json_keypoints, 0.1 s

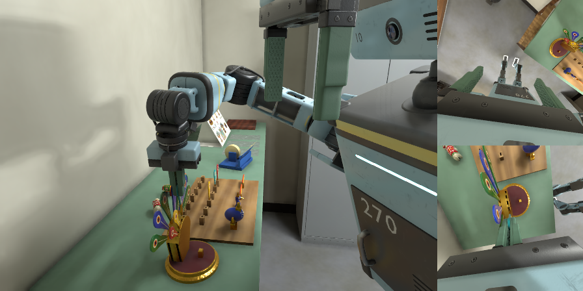R 475 -268 225, -6 -15 -99, -93 36 0, 3. L 366 95 486, 0 0 -100, 0 -100 0, 110. Base. Camera 503 379 525, -18 -94 -28, -98 20 -1
{"right": {"points": [482.0, -249.9, 343.5, 485.4, -271.9, 225.0, 464.0, -263.6, 225.1]}, "left": {"points": [365.4, 95.5, 606.0, 365.7, 30.3, 486.1, 365.4, 160.3, 485.9]}, "base": [0.0, 0.0, 0.000]}

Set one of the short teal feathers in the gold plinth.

{"right": {"points": [483.4, -252.8, 336.0, 485.9, -273.9, 217.5, 467.2, -266.6, 217.5]}, "left": {"points": [365.1, 94.5, 606.0, 365.4, 29.4, 486.1, 365.1, 159.4, 485.9]}, "base": [0.0, -0.1, 0.000]}
